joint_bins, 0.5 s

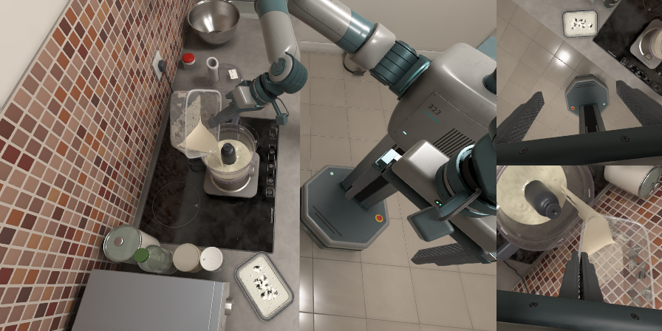R joints 132 61 -119 125 -115 90 -24, 614 -440 335, 58 -42 -69, 78 5 62, 3. L joints 146 5 -124 65 -30 96 -134, 576 19 530, 0 0 -100, 0 -100 0, 128. Torso joints 767. Camera 814 -61 946, -28 -32 -91, -77 64 2

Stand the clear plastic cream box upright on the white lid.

128 128 128 128 128 128 128 0 128 128 128 128 128 128 128 255 128
